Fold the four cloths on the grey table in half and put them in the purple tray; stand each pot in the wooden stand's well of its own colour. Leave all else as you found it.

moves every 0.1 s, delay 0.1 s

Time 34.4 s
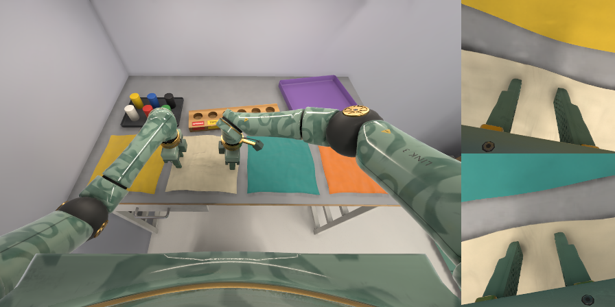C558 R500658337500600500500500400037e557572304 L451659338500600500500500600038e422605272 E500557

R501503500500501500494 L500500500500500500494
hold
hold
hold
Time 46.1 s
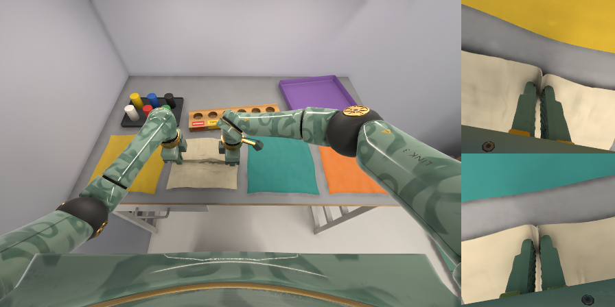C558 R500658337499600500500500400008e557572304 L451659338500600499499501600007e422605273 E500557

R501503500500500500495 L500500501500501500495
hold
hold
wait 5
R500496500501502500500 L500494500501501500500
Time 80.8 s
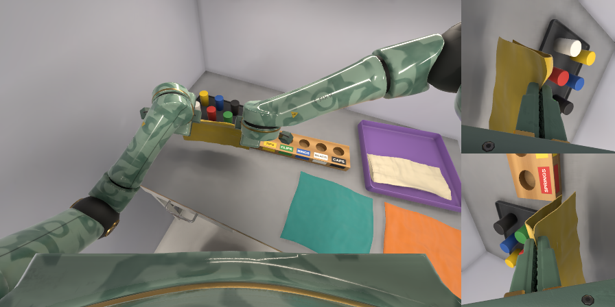C558 R512617344495581558482556419002e579538308 L467617354495581558517443580002e428606273 E500557

B498489492
B497481487
R502499499 B496474483
B495468478
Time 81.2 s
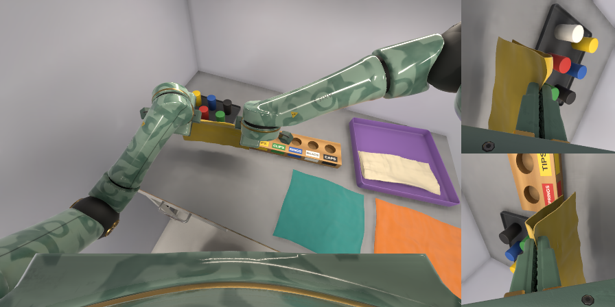C558 R512617344495581558482556419002e579538308 L467617354495581558517443580002e428606273 E500557

B495463474
B494458471
B492453469
B491450466
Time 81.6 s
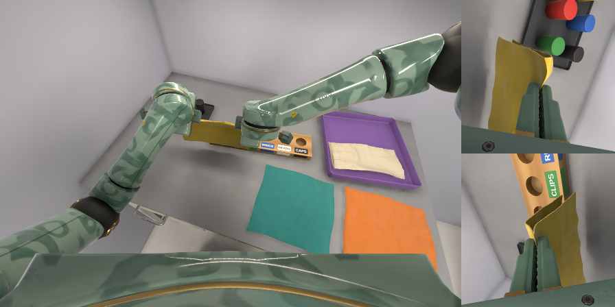C558 R512617344495581558482556419002e579538308 L467617354495581558517443581002e428606273 E500557

B491448464
B491447464
B491447464
B491447464
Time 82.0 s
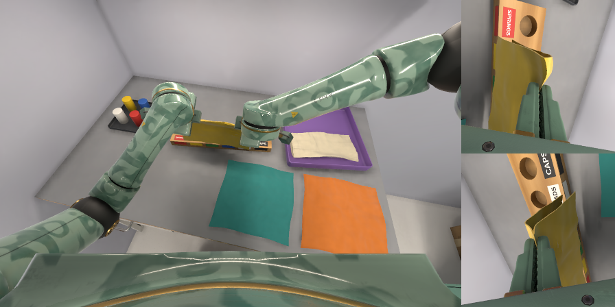C558 R512617344495581558482556419002e579538308 L467617354495581558517443581002e428606273 E500557

B492448465
B492451467
B492455469
B493459472
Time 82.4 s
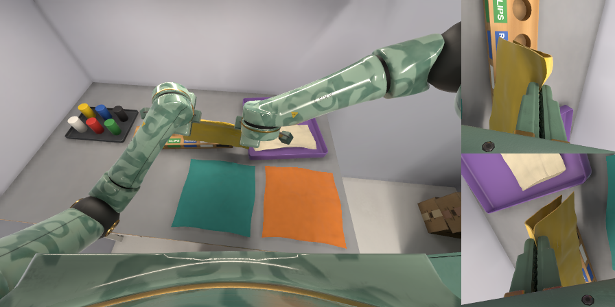C558 R512617344495581558482556419002e578538308 L467617354495581558517443581002e427606273 E500557

B495465476
B496471480
B496476484
B497483488
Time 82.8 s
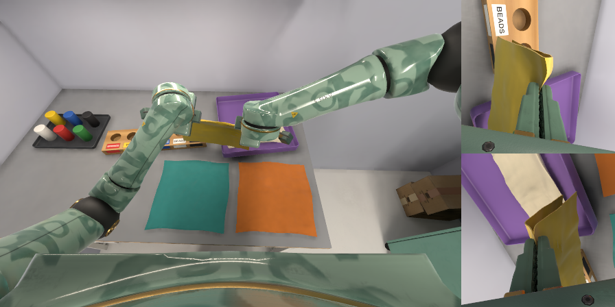C558 R512617344495581558482556419002e578538308 L467617354495581558517443581002e427606273 E500557

B499491493
hold
hold
hold
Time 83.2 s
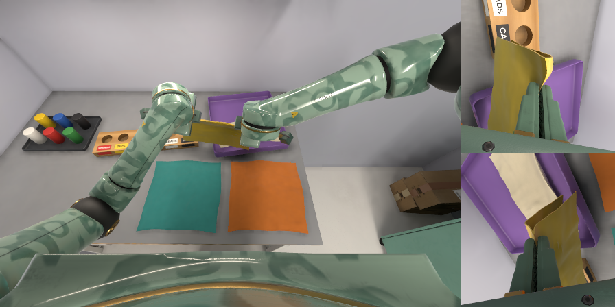C558 R512617344495581558482556419002e579538308 L467617354495581558517443581002e428606273 E500557

hold
hold
hold
hold
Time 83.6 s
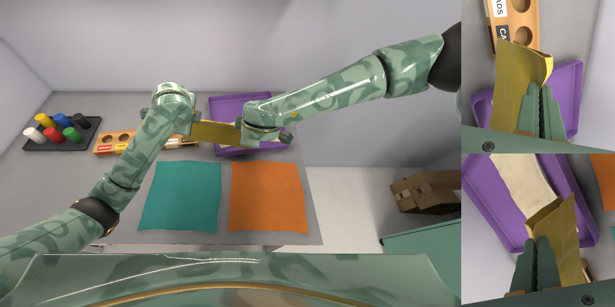C558 R512617344495581558482557419002e579538308 L467617354495581558517443580002e428606273 E500557

hold
hold
hold
hold
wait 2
